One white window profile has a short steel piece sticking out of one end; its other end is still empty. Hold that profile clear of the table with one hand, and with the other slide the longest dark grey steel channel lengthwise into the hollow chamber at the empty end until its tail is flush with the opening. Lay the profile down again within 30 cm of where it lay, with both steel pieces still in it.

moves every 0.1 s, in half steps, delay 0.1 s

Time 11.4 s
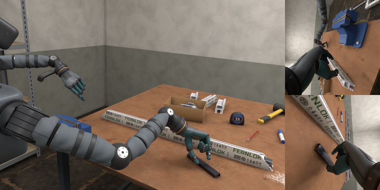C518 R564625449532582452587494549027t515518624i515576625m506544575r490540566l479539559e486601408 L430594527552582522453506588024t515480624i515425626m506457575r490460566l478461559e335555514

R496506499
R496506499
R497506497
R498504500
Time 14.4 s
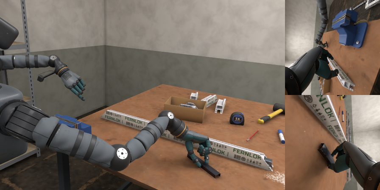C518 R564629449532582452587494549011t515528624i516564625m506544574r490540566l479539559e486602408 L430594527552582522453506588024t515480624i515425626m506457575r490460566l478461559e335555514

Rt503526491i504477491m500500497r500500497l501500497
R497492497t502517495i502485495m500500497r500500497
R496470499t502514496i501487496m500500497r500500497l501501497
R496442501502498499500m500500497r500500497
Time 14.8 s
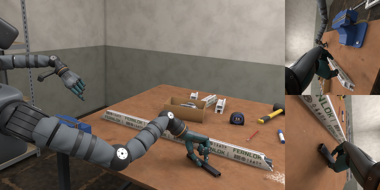C518 R564628448532582452587495549009t515530624i517564625m506544570r490540562l479539556e486602408 L430594527552582522453506588024t515480624i515425626m506457575r490460566l478461559e335555514

R486420507502494499500m500500497r500500497l500500498
R474416514500488500500m500500497r500501497l500500498
R454444527500478500500m500500497l500500498
R436476539500468500500t502516495i502484495m500500497r500501498l500501498
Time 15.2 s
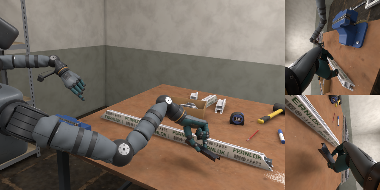C518 R560612451536582455583493555009t515530624i516564625m506544566r490540559l479540553e487597408 L430594527552582522453506588024t515480624i515425626m506457575r490460566l478461559e335555514

R429496544498464500500t502520493i502481493m500500497r500501498
R429500544500462500500t502523492i503478492m500501498l500501499
R427500543500462502500t503526490i504475490r499501499l500501499
R428500546500464502500t503529488i505472488r499502499
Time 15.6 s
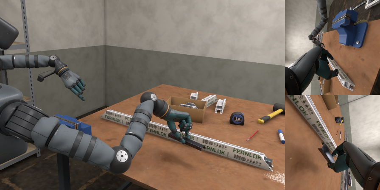C518 R546611461547582467565493576009t515530624i515564625m506544563r490541557l478541552e486601403 L430594527552582522453506588024t515480624i515425626m506457575r490460566l478461559e335555514

R428500546500464502500t504532486i506469485
R428500546500462500500
R431500544502462500500
R431500544500462502500
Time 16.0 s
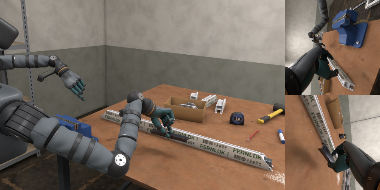C518 R531611472555581481541494591009t516531624i516564625m506545563r490543556l478541551e485604402 L430594527552582522453506588024t515480624i515425626m506457575r490460566l478461559e335555514

R431498544500464502500
R431498544502464500500t503528488i505472487m500500499
R431500544502462500500t502525490i504475489
R431500542500462500500t501517494i503482494m500501499r500501499l500501499
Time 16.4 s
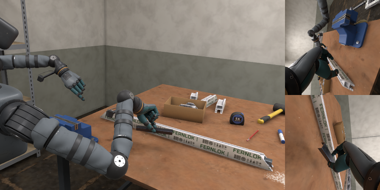C518 R516611482558582497514494599009t516530624i515564625m506545563r490543556l478541551e484605403 L430594527552582522453506588024t515480624i515425626m506457575r490460566l478461559e335555514

R431498544500464500500t501514496i502486496
R433498545500464500500
R433498545500462500500
R433500543500462502500l500499501
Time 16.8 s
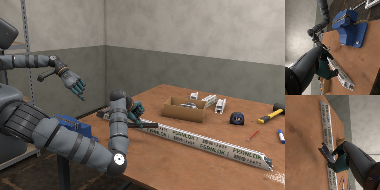C518 R501611493556582513486494599010t515529624i515564625m506546562r490544555l478542550e483607408 L429594527552582522453506588024t515480624i515425626m506457575r490460566l478461559e335555514

R433498543501462502500
R433498543502464500500
R435498543500464500500
R438506542500464500500
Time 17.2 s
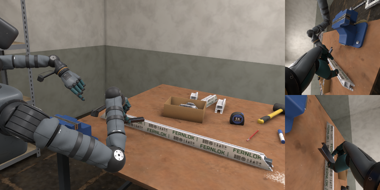C518 R486611504550582528458494591010t515529624i515564625m506546562r490544555l477542551e482607414 L429594527553582522453506588024t515480624i515425626m506457575r490460566l478461559e335555514

R448530532502470500500t501516495i503484495m500499501r500500501
R463556522502480500500t501520493i503481493
R481564511500490500500t501518494i503482494
R495558503t501514496i502486496
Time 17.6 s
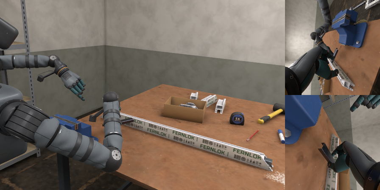C518 R476619511544582537442494581010t515530624i515564625m506545563r490544556l477541551e479610418 L429594527553582522453506588024t515480624i515425626m506457575r490460566l478461559e335555514

R499542498
R499526496
R499516498
R500510498
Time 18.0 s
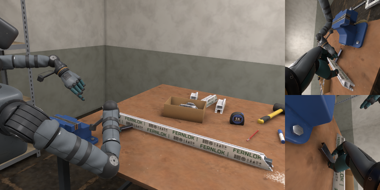C518 R476628511544582538441494581010t515530624i515564625m506545563r490544556l477541551e477614415 L429594527553582522453506588024t515480624i515425626m506457575r490460566l478461559e335555514

R500504498
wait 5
R500498498
hold
hold
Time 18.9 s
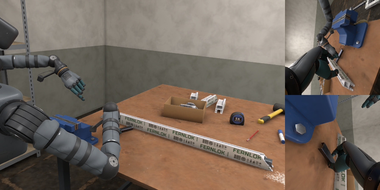C518 R476629511544582538441494581010t515530624i515564625m506545563r490544556l477541551e476615414 L429594527553582522453506588024t515480624i515425626m506457575r490460566l478461559e335555514

hold
R499500498t500507498i501492498
Rt499500500i500499500
Rt500499500i500501500
R499498498t500499500i500502500
Rt500498500i500502500
Rt500498500i500503500
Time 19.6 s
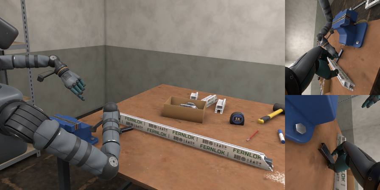C518 R476629511544582538441494581013t515528624i515566625m506545563r490544556l477541551e476615414 L429594527553582522453506588024t515480624i515425626m506457575r490460566l478461559e335555514

Rt500491500i500508500m500499504r500498503l501498502
Rt501486500i500513500m500498507r500499503l501498503
Rt501482500i500517500m500499509r500498506l501498505
Ri500512500r500499503
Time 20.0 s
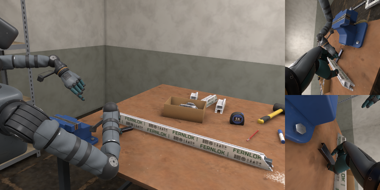C518 R476629511544582538441494581024t515520624i515574625m506543566r490542558l478540553e476615414 L429594527553582522453506588024t515480624i515425626m506457575r490460566l478461559e335555514

Rt500493500m500501504
Rm500500502r500500502l501500502
Rt500499500m500500502
Rr500500502
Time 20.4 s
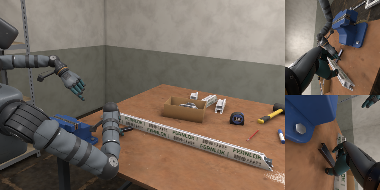C518 R476629511544582538441494581042t515508624i515586625m506543573r490541562l479539557e476615414 L429594527553582522453506588024t515480624i515425626m506457575r490460566l478461559e335555514

Rr500500502l500500502
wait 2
R500498498r500499501
hold
Rr500499501
R499484498 L508504492
R499460498 L527512482500498500500
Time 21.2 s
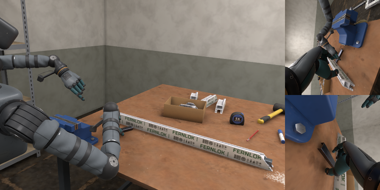C518 R476628511544582537441494581042t515507624i515586625m506543574r490540566l479539559e477614414 L430594527553582522453506588024t515480624i515425626m506457575r490460566l478461559e335555514

R500434498 L549520471500496500500
R502414499 L563526463500494500500
R518418501500504498500 L571528458500494498500
R550440505502510492500 L571528456500494498500
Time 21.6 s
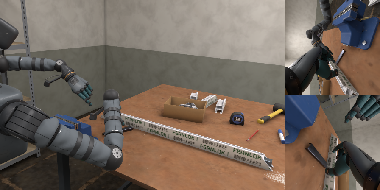C518 R477613511544581538442494581043t515507624i515586625m506543574r490540566l479539559e479609418 L441599521552582524450506586024t515480624i515425626m506457575r490460566l478461559e342555515

R577464507503516486500 L571530456502494500500
R591486509504518485500 L573530457502494500500
R593498508504520483500 L573532459500494498500
R595500510504520483500 L570534460500494498500
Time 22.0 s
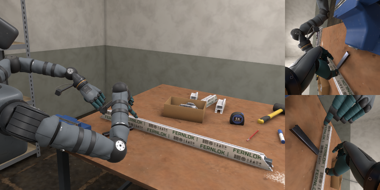C518 R495607513556576533451497587043t515507624i515586625m506543574r490540566l479539559e482603421 L458606512550582527446505584024t515480624i515425626m506457575r490460566l478461559e357554514

R588498510504518483500 L559540470500494498500
R580498508506516485500 L545548485
R566498507505514487500 L529550499500498498500
R554500506503512488500 L515544506
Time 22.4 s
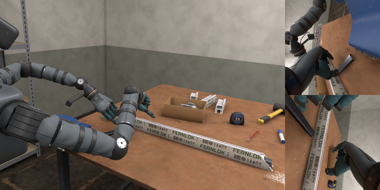C518 R515606515568568527464499593043t515507624i515586625m506543574r490540566l479539559e483601422 L470616507550582528443506582024t515480624i515425626m506457575r490460566l478461559e370558511

R536500505502510492500 L507530506
L502512500
R499498498500500498500
R497498497 L494498499
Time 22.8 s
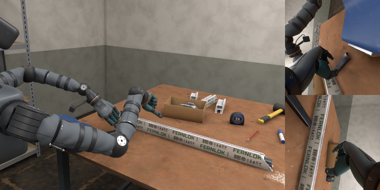C518 R522607516572565524469499595043t515507624i515586625m506543574r490540566l479539559e483600423 L473622508550582529443506582024t515480624i515425626m506457575r490460566l478461559e373564511

hold
hold
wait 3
R496498501
hold
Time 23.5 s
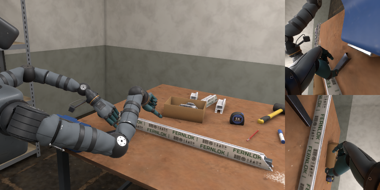C518 R522607516572565524468500595043t515507624i515586625m506543574r490540566l479539559e483600423 L472622508550582529443506582024t515480624i515425626m506457575r490460566l478461559e373564511

R496498499
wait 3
Rt500498500i501503500m500500504r500500501
Rt500492501i502510501m499505523r500498512l501499504
Rt500485500i504516500m498528544r498512541l501501526
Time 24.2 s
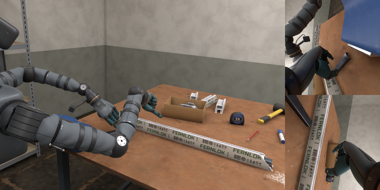C518 R522606516572565524468500595043t515507624i515587625m506543575r490540566l479539559e483600423 L472622508550582529443506582024t515480624i515425626m506457575r490460566l478461559e373564511

Rt500484498i505515498m497552544r496539554l497524546
Rt500488498i504509498m498551527r497565541l491557541
Rm501531508r499550517l492562518
Rm501518501r501527501l497540499
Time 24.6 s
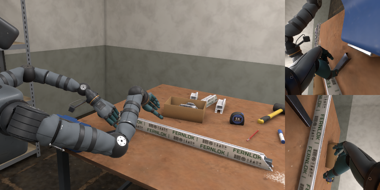C518 R522607516572565524468500595091t515490623i520604625m503588625r487574622l476560606e483600423 L472622508550582529443506582024t515480624i515425626m506457575r490460566l478461559e373564511

Rr501513498l500517493
Rm500507500l500507496
L498500500
L500502500
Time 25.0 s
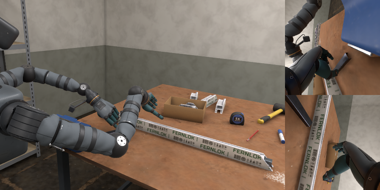C518 R522606516572565524468500595096t515487623i521605624m504605626r488606622l472601604e483600423 L472622508550582529443506582024t515480624i515425626m506457575r490460566l478461559e373564511

L500506500
Rl500502499 L500506502500498500500
L498508501
L498508500
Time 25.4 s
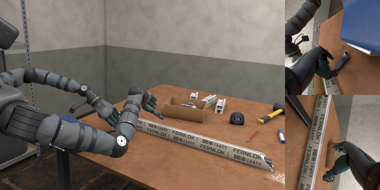C518 R522606516572565524468500595096t515487623i521605624m504606626r488607622l472603603e483600423 L473623508550582529443506582024t515480624i515425626m506457575r490460566l478461559e374565511

L498510500
L498510500
L496510499
L496508499
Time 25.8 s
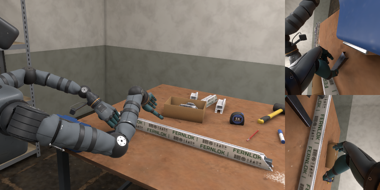C518 R522606516572565524468500595096t515487623i521605624m504606626r488607622l472604602e483600423 L473625509550582529442506582024t515480624i515425626m506457575r490460566l478461559e374566511

L496508499
L498506500
L499506498
L497506497
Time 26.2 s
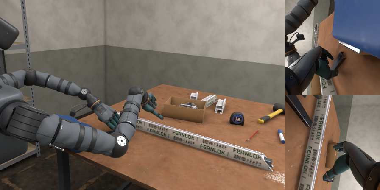C518 R522606516572565524468500595096t515487623i521605624m504606626r488607622l472604602e483600423 L473627509550582529443506582024t515480624i515425626m506457575r490460566l478461559e375567511

L496506499
L496506499
R496498499 L496506499
L496506499
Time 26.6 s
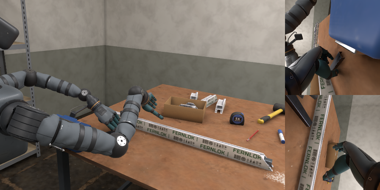C518 R522606516572565524468500595096t515487623i521605624m504606626r488607622l472604602e483600423 L473629509550582529442506582024t515480624i515425626m506457575r490460566l478461559e375569511

L498508500
L498498500t501501501
hold
Lt502501501
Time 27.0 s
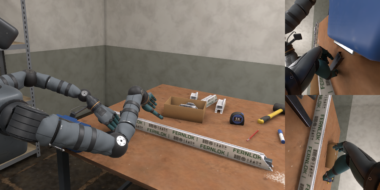C518 R522606516572565524468500595096t515487623i521605624m504606626r488607622l472604602e483600423 L473629509549582529442505582024t514480624i515425626m506457575r490460566l478461559e375569511

hold
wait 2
L497500497500498500500t501495500i500506500
Lt501489500i500512500
Lt501494499i500506499
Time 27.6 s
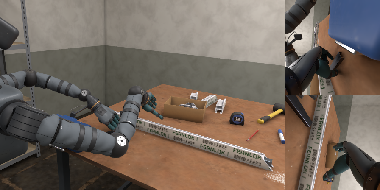C518 R522606516572565524468500595096t515487623i521605624m504606626r488607622l472604602e483600423 L473629509549582530442506581024t514480625i515426626m506457574r490460566l478461559e375568511

Lt502479494i502520494m500500498r500500498l501500498
Lt504465486i506533485m500500497r500500497
L498498500t504465485i506533485m500500497l501499497
Lt503474491i505525490m500500497r500500497
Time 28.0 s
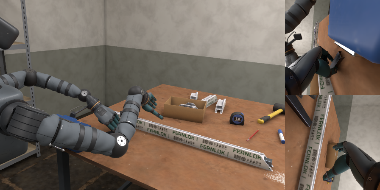C518 R522606516572565524468500595096t515487623i521605624m504606626r488607622l472604602e483600423 L473629508549582530442506581009t515470623i515436624m506456573r490460564l479461558e375568511

Lt503475491i504523491m500500497r500500497l501499498
Lt503473490i501527489m500500497l500500498
L494504499500500500500t508469487i497530486m500500497r500500497l500500498
Li502531485m500500497l500500498
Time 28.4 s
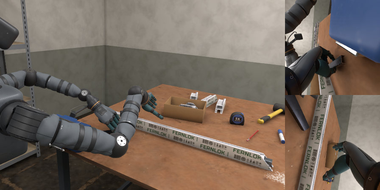C518 R522606516572565524468500595096t515487623i521605624m504606626r488607622l472604602e483600423 L473629508549582530442506581008t511469623i519437625m506456569r490460561l479460555e375568511

Lt510466485i502533483m500500497r500499497l500499498
Lt509466485i505532485m500500497l500499498
Lt507467486i506530486m500500497r500499498l500499498
Lt506468486i505529487m500499498r500499498
